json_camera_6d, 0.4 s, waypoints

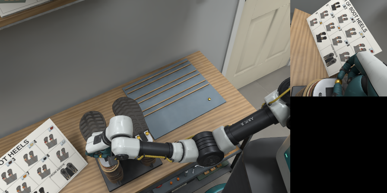R -168 229 997, 7 59 81, -100 0 9, 3, tips 18 34 106, 18 58 108, 6 45 62, -10 43 56, -22 42 51. Base. Camera 1956, -7 -59 -81
{"arm": {"position": [-0.168, 0.229, 0.997], "rotation": [-0.048, 0.809, -0.586, -0.996, 0.004, 0.086], "gripper": 0.003, "thumb": [0.018, 0.034, 0.106], "index": [0.018, 0.058, 0.108], "middle": [0.006, 0.045, 0.062], "ring": [-0.010, 0.043, 0.056], "little": [-0.022, 0.042, 0.051]}, "base": [0.000, 0.000, 0.000]}

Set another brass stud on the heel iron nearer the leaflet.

{"arm": {"position": [-0.169, 0.226, 0.994], "rotation": [-0.048, 0.809, -0.586, -0.996, 0.004, 0.086], "gripper": 0.005, "thumb": [0.018, 0.032, 0.106], "index": [0.018, 0.060, 0.108], "middle": [0.006, 0.045, 0.063], "ring": [-0.010, 0.042, 0.056], "little": [-0.021, 0.041, 0.051]}, "base": [0.000, 0.000, 0.000]}
